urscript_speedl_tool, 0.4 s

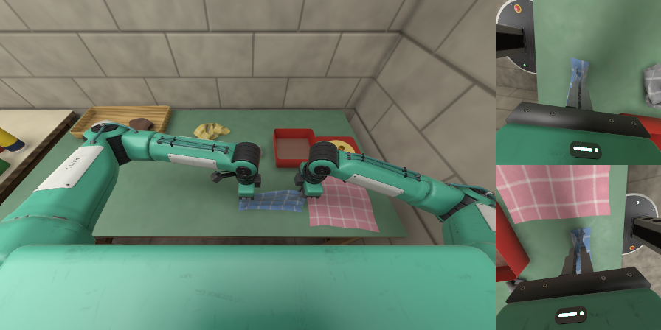R 199 557 271, 0 100 1, -1 1 -100, 9. L -5 555 265, 0 100 -1, 1 1 100, 2. Base. Head 0 54. Camera 660, 0 81 58, 100 0 0

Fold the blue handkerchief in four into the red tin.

speedl(in_tool([0.002, 0.022, 0.022, 0.00, 0.00, 0.00]), a=5) # right
rq_move(243) # right
speedl(in_tool([-0.002, -0.020, 0.022, 0.00, 0.00, 0.00]), a=5) # left
rq_move(255) # left
set_base([0.000, 0.000, 0.000])
set_head([0.00, 0.00])
